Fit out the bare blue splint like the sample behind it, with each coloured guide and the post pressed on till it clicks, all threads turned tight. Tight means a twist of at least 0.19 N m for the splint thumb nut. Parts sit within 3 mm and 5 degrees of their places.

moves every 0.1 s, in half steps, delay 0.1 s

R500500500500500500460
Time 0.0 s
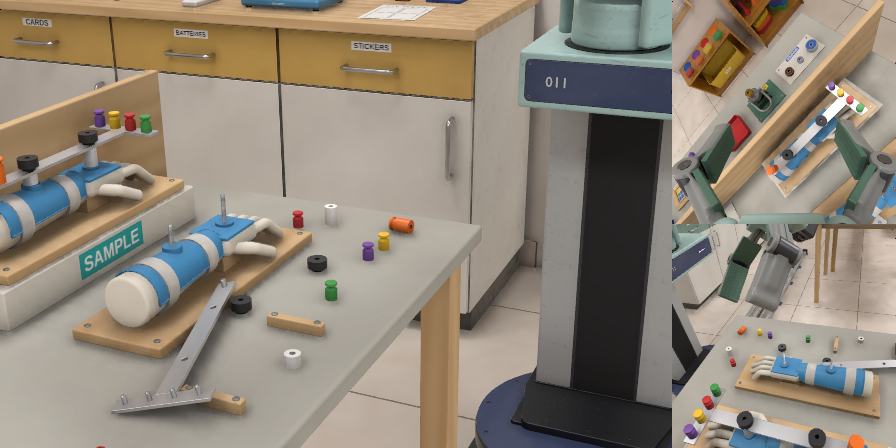C521 R420539561448570549585538536096e469506547

R511510502500498500460
R528524507500496498460
R553546515499492494500
R577566523498488490460
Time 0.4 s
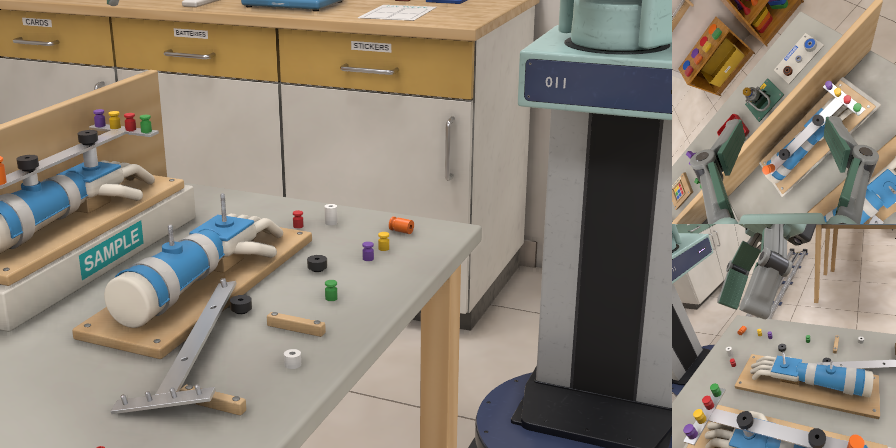C521 R423543562447570548585538538056e473509549

R594582526498482488474
R603590528497476484500
R605592528499472482500
R605592528498468480500
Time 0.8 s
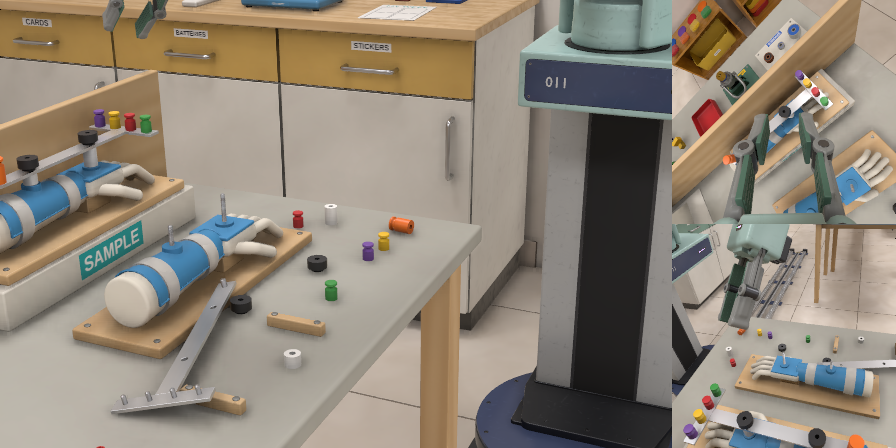C521 R439557567448575541582531548030e489519558

R605590528500466478500
R605592528502464477500
R605590528502464477500
R605592528504462475500
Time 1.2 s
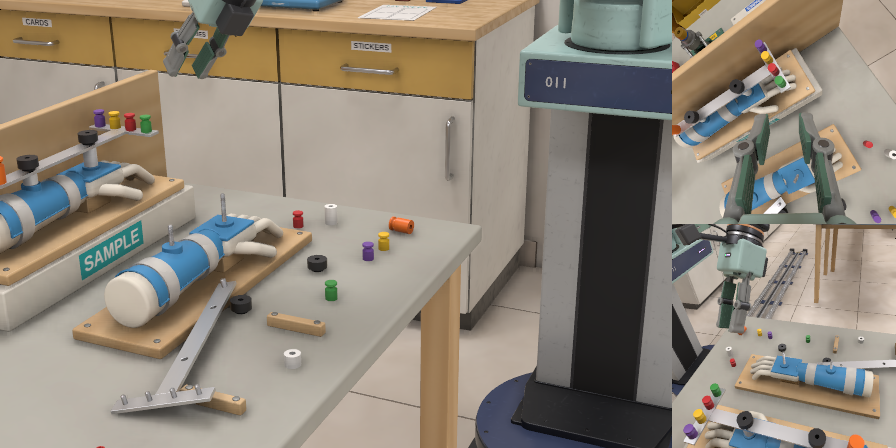C521 R456572572450581532574521564030e504529569

R605592528504462475500
R605590528504462477500
R605590528504464479500
R605590530507466481500
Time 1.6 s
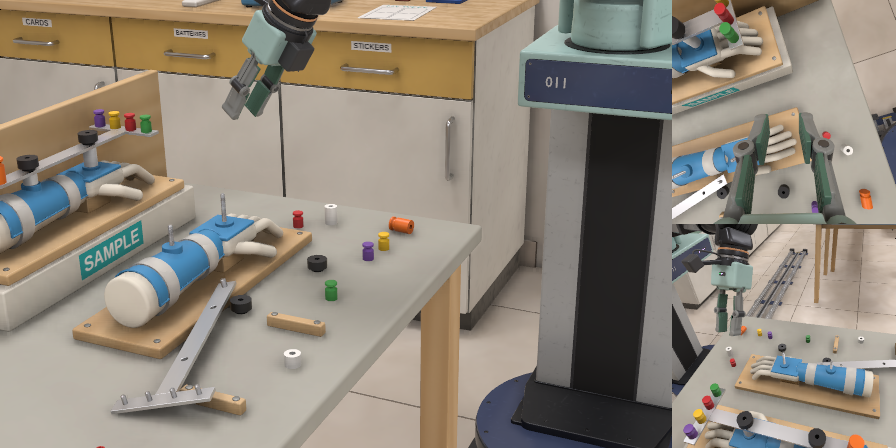C521 R473587577455586524561510579030e519540578

R603592530507468482500
R601596529507472484500
R592594528506478487500
R580594526502484489500
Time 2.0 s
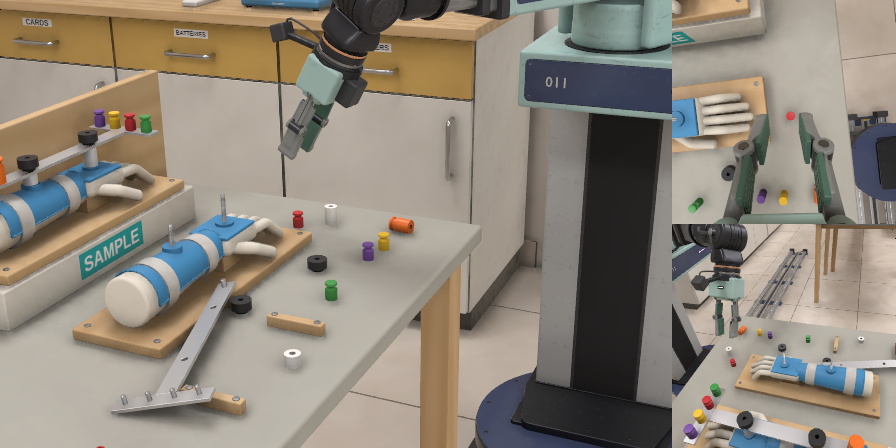C521 R489602582459589520548502588030e532551586

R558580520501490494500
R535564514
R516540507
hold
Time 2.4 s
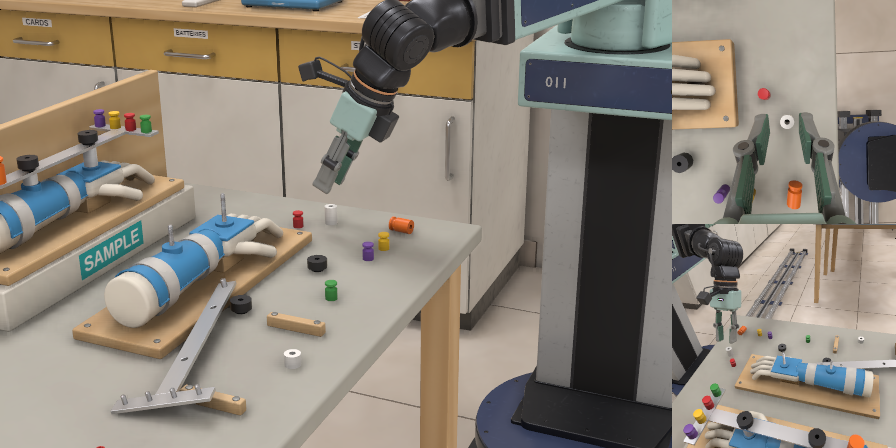C521 R497614585460590519544500590030e539560590

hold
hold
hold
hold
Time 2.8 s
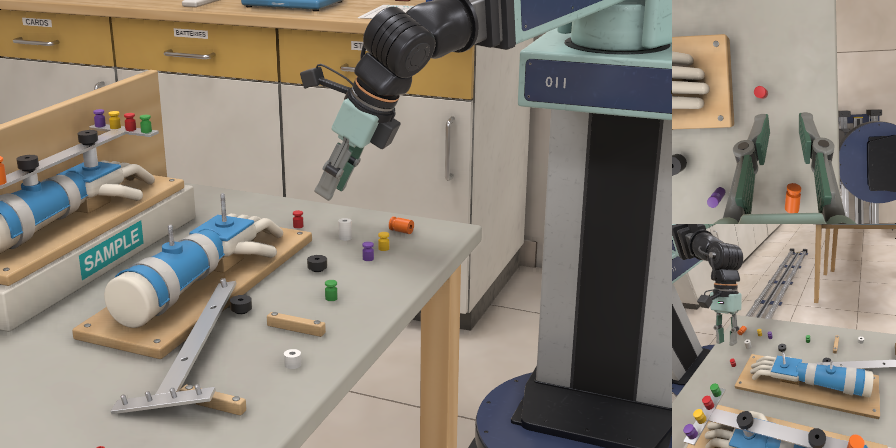C521 R497615585460590519544500590030e539561590

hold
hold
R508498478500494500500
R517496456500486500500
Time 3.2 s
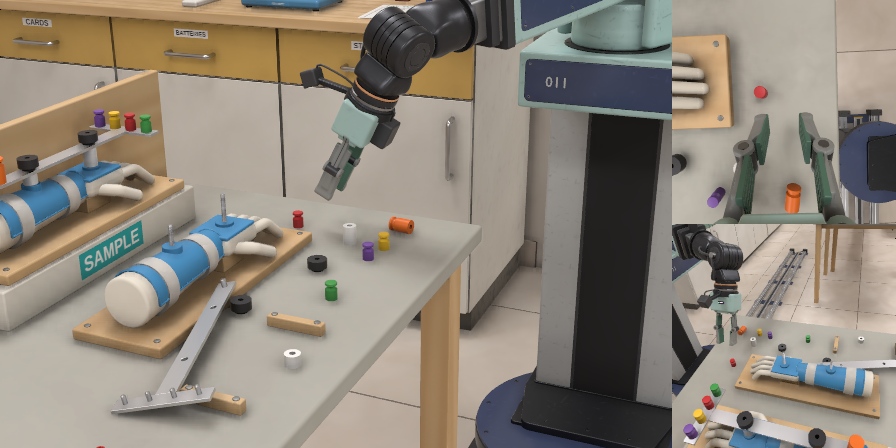C521 R497615584460590519543500590030e539560589

R526492430500476500500
R530492417500472500500
R524500429500476500500
R515508449500484500500
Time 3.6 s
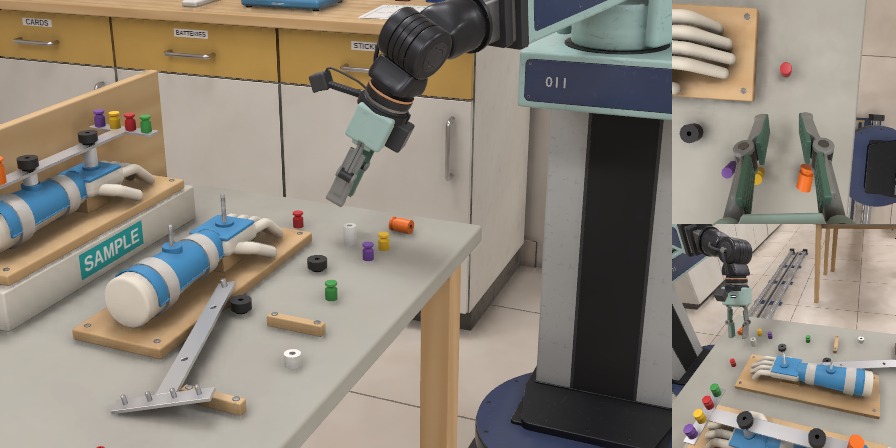C521 R502614573458590514531500595030e543560582

R507510472
hold
hold
hold
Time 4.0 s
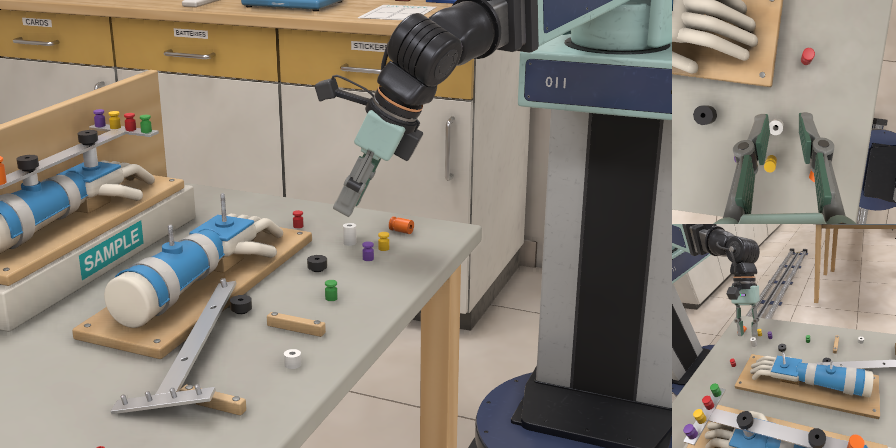C521 R503615569458590512527500596030e544561580

hold
R503506491
R503510485
R503520481500498500500
R500526486
R497534492
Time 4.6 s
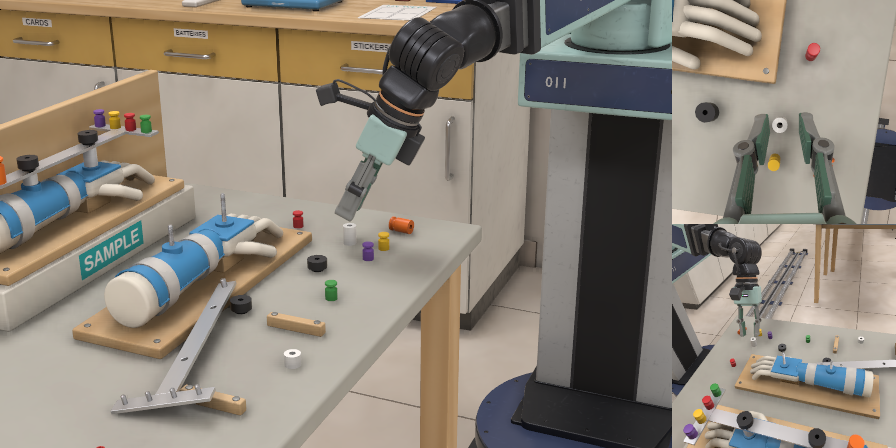C521 R503617567458590512527500596030e544563578

R493538497
R492538501
R492532503
R494520501
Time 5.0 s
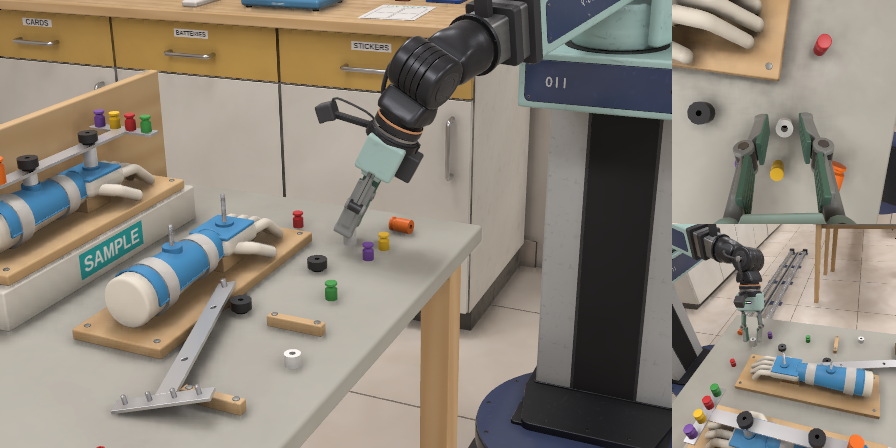C521 R502623567458590512527500596030e543568578

R498512500
R500506500
hold
hold
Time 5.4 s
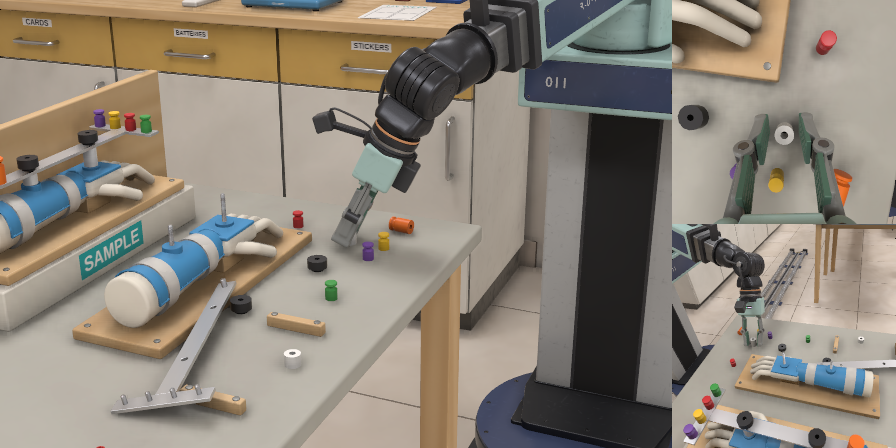C521 R502625567458590512527500596030e543569578

R500500500500500498470
hold
hold
R500500500500500500500
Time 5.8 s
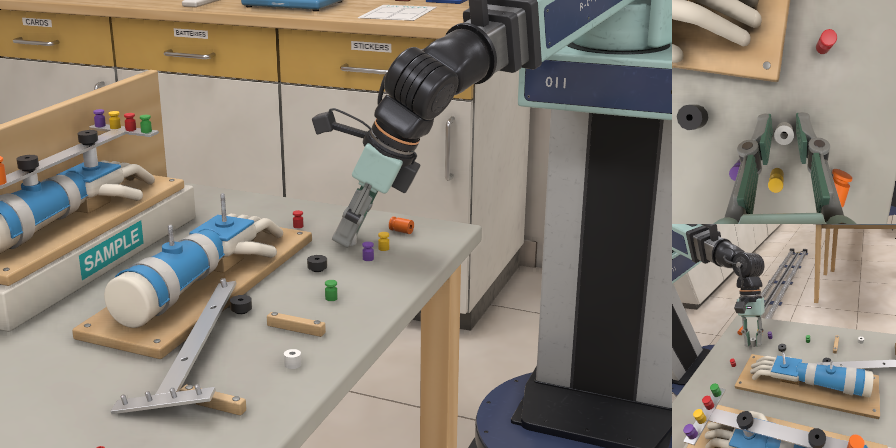C521 R502625567458590512527500596017e543569578

hold
hold
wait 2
R500486500
R498468498
